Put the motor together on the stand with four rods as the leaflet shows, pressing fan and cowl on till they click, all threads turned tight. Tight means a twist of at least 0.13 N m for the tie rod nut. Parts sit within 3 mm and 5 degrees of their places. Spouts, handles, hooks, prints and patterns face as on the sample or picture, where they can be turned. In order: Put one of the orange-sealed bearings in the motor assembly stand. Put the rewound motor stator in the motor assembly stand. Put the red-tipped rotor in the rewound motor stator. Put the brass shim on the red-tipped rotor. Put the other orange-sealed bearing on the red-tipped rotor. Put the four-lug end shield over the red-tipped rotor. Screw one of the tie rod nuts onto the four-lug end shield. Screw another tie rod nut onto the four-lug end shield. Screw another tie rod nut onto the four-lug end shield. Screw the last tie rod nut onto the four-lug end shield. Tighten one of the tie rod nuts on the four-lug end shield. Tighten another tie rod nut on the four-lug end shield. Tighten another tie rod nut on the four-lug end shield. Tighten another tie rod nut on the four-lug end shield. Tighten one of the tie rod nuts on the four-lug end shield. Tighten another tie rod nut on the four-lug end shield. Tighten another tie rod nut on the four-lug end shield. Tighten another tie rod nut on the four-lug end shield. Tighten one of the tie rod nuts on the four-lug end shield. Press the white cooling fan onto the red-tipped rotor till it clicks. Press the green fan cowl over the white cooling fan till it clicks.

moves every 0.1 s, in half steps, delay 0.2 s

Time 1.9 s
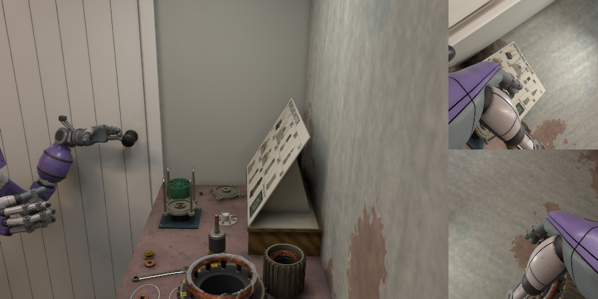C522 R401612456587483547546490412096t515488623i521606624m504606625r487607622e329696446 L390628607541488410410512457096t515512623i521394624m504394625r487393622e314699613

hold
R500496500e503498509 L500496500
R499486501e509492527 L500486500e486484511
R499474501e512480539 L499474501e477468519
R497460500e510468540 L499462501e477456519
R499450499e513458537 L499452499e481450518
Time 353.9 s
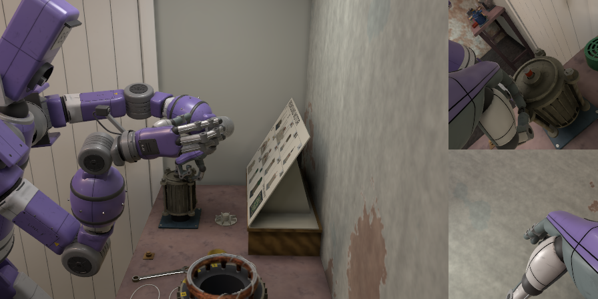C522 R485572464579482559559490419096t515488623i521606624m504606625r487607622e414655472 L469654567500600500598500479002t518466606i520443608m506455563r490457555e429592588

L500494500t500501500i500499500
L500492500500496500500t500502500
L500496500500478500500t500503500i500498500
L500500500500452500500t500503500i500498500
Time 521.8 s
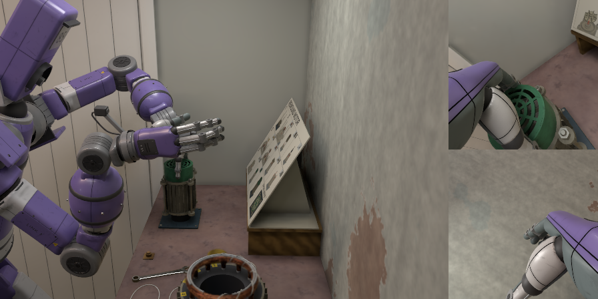C522 R485572464579482559559490420096t515488623i521606624m504606625r487607622e414655472 L461647579502600502491502400093t514507623i521395624m503402625r488404621e415574607

L499498501
L500494500
L500492500
hold
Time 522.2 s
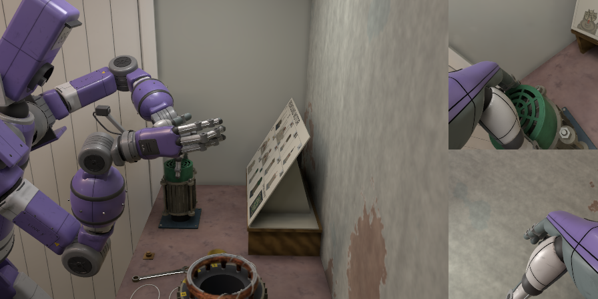C522 R485572464579483559559490420096t515488623i521606624m504606625r487607622e414655472 L461646579501600502491502400093t515507624i522395624m504402625r488404621e415573608

hold
Lt500474502i499513503m500507500r500501500
L500492500t500501500i500499500m500501500r501500500
Lm500499500r500499500
L499492501t500501500i500498499m500498500r500498500
L499492501t500501500i500496499m500498500r500497500e496492501
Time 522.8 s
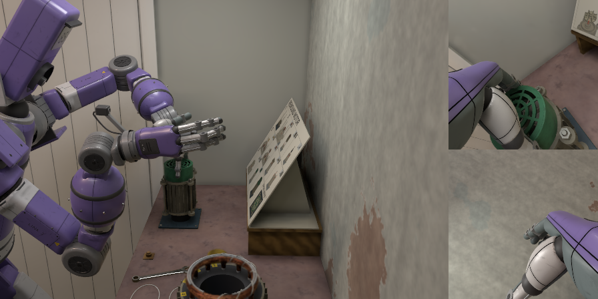C522 R485571464579482559559490419096t515488623i521606624m504606625r487607622e414655472 L461645579501600502491502400094t515508623i522396625m504401625r488403621e415573607

L500484500t500502500i500495498m500497500r500497500e496486498
L499466499t500508497i500489494m500491498r500489499e492480500
L500448500500500497500t500511495i499489493m500488496r500486496e486474502
L507434502500500489500t500507496i499494496e480468505
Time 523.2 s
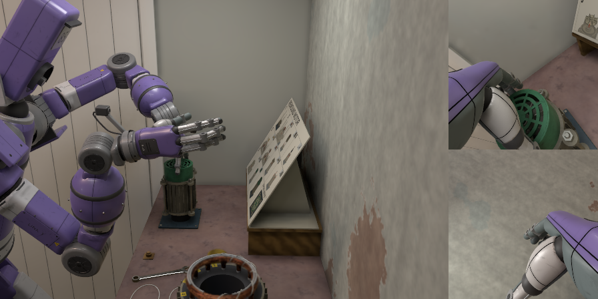C522 R485571464579482559559490419096t515488623i521606624m504606625r487607622e414655472 L461642579501600501491502400096t515511623i522392623m504398625r488400621e414571608

L514426503503500477500t500503498i499499499
L520436503504500469500t501500500i500503502
L521448502505500465500t500500501i500503502
L518464502504500472500
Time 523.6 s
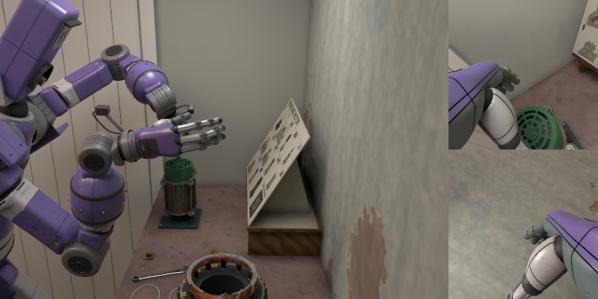C522 R485572464579482559559490420096t515488623i521606624m504606625r487607622e414655472 L464628579513599503491504400096t515519619i521385618m504387621r488387618e410565609

L510480502503500483500t499500500
L504492502
L503498500500500497500
hold
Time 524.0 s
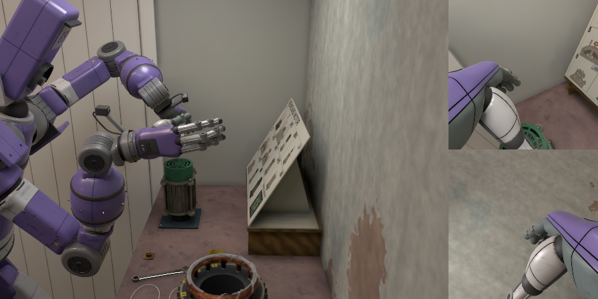C522 R485572464579482559559490420096t515488623i521606624m504606625r487607622e414655472 L467621580530595505492508401096t515519620i521387620m504387621r488387618e407562610

L500500500
hold
hold
hold
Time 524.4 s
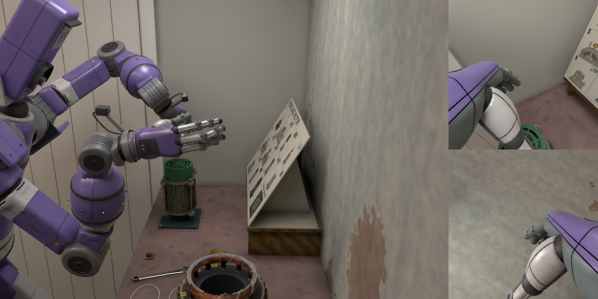C522 R485572464579482559559490420096t515488623i521606624m504606625r487607622e414655472 L468620580530595505492508401096t515519619i521387620m504387621r488387618e407562610

hold
hold
hold
hold
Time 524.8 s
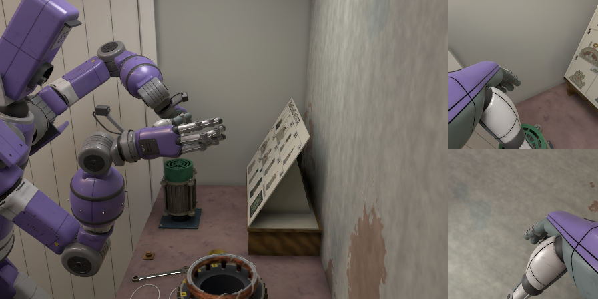C522 R485572464579482559559490420096t515488623i521606624m504606625r487607622e414655472 L468620580530595505492508401096t515519619i521387620m504387621r488387618e407562610

hold
hold
hold
hold
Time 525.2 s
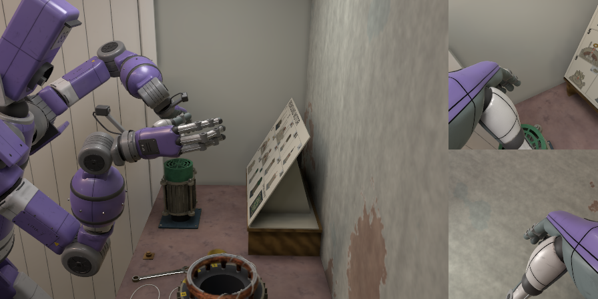C522 R485572464579482559559490420096t515488623i521606624m504606625r487607622e414655472 L468620580530595505492508401096t515519619i521387620m504387621r488387618e407562610

done
